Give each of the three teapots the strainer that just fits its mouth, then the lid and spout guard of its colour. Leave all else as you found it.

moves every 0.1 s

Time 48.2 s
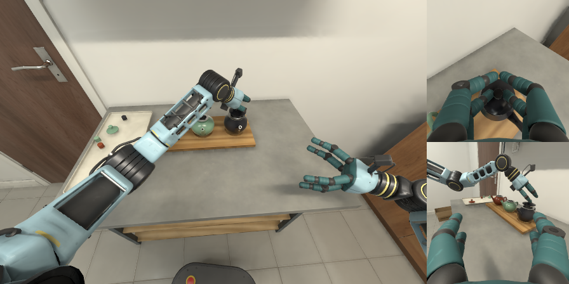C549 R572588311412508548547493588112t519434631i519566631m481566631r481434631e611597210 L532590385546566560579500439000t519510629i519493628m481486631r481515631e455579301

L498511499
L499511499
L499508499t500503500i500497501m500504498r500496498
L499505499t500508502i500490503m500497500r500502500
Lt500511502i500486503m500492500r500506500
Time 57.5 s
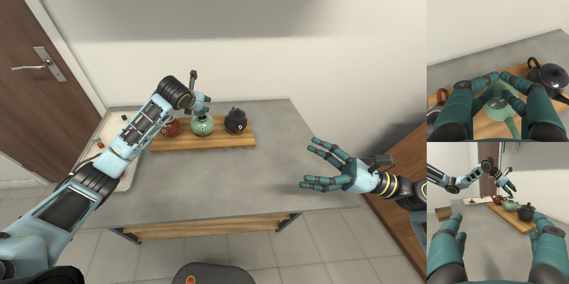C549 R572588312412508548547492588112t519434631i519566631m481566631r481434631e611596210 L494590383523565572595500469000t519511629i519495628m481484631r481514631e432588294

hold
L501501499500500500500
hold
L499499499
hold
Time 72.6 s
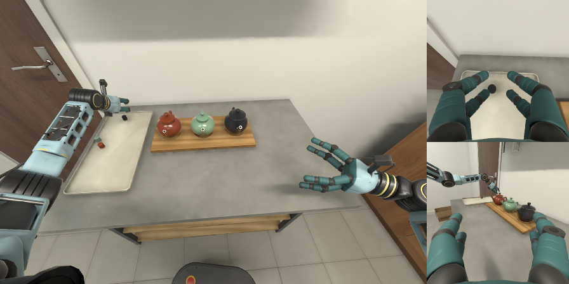C549 R572588312412508548547492588112t519434631i519566631m481566631r481434631e611597210 L399608402493567574599500510029t519523631i519478631m481478631r481523631e406580285

L484516507502497501500
hold
hold
L500500500
hold
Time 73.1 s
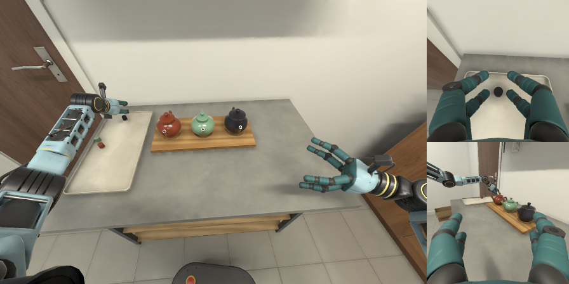C549 R572588312412508548547492588112t519434631i519566631m481566631r481434631e611597210 L396611404491566575599500512029t519523631i519478631m481478631r481523631e408580286

hold
L500509503
L500518506
L500524507
L500523505t500495500i500505500m500506500r500495500
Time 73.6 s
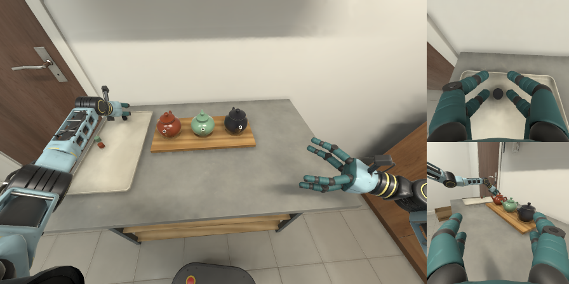C549 R572588312412508548547492588112t519434631i519566631m481566631r481434631e611597210 L396617406491566575599500512029t519522631i519478631m481478631r481523631e410580288

L500516502
L500509500t500495500i500505500m500506500r500495500
L500504499t500495500i500505500m500506500r500495500
Lt500495500i500505500m500504500r500495500
Lt500499499i500502499m500503499r500497499
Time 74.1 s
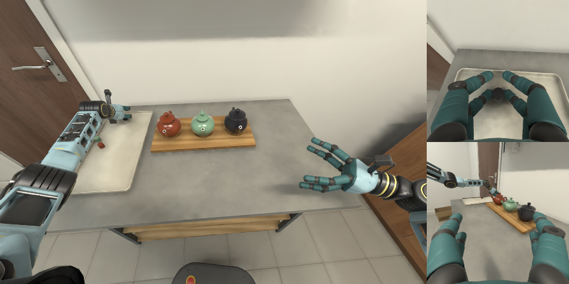C549 R572588312412508548547492588112t519434631i519566631m481566631r481434631e611597210 L396620407491566575599500512013t519514631i519485631m481484632r481518632e412580290

Lt500497498i500506497m500508496r500493497
Lt500497498i500506497m500509496r500492497
Lr500492497
hold
L500499499i500501500
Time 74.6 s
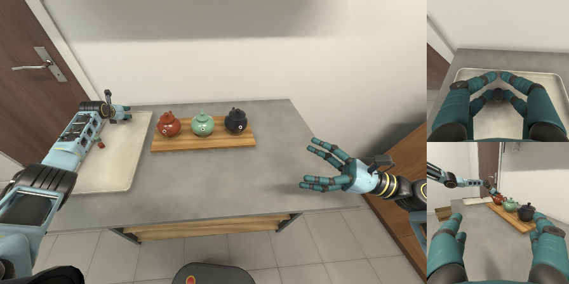C549 R572588312412508548547492588112t519434631i519566631m481566631r481434631e611597210 L396620407490566575599500512004t519511629i519491628m481485631r481517631e412580290

L505491499501501500500
L512479498501503500500
L526466496502507502500
L540458494503512504500
L552457491505517506500
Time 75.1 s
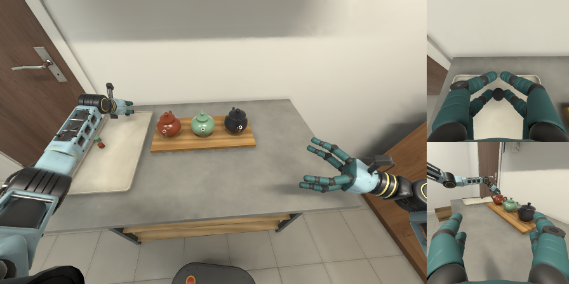C549 R572588311412508548547492588112t519434631i519566631m481566631r481434631e611597210 L404610406495564577600503504004t519511629i519491628m481485631r481517631e410581287

L560458489505520507500e489501490
L564462487506521507500e491501492
L567465486506522507500e493500495
L568470484506523507500e496501497
L570472482506524508500e499500499
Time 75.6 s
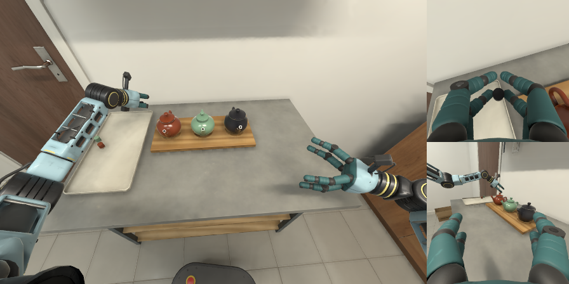C549 R572588312412508548547492588112t519434631i519566631m481566631r481434631e611596210 L430596401511558581596514477004t519511629i519491628m481485631r481517631e406581284

L570475481506525508500
L570477480506525508500
L570480479506525508500
L570482478507525509500
L570484476507525509500
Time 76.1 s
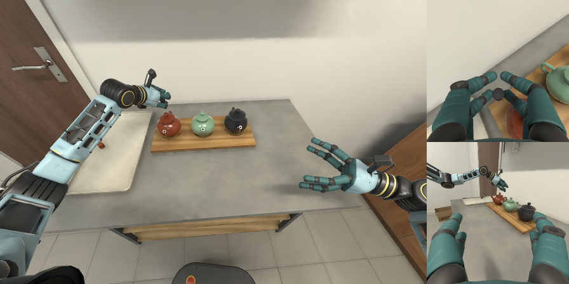C549 R572588312412508548547492588112t519434631i519566631m481566631r481434631e611597210 L458588393531554579581528449004t519511629i519491628m481485631r481517631e408582285

L569486476507525509500
L568489475506525508500e511499510
L568491474506525508500e513498512
L567493473506525508500
L568495471506525508500
